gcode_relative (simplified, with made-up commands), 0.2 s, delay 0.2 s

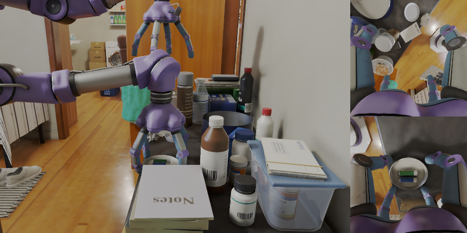R 674 -346 18, 0 0 -100, 49 -87 0, 120, tips 0 -70 179, 70 0 179, 0 70 179, -71 0 178. L 737 -11 300, 0 0 -100, -43 -90 0, 195, tips 0 110 179, 110 0 179, 0 -110 179, -110 0 179. Camera 543 -1074 389, 22 93 -30, 97 -22 1

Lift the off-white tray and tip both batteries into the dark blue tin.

T1 G91 G1 X-0.1 Y-0.1 Z0.6 A0.0 B0.0 C0.0 S96.0
T1 M100 (thumb) 0.0 7.1 0.0
T1 M100 (index) -6.0 0.0 0.0
T1 M100 (middle) -0.1 -6.2 0.0
T1 M100 (ring) 6.0 0.0 -0.1
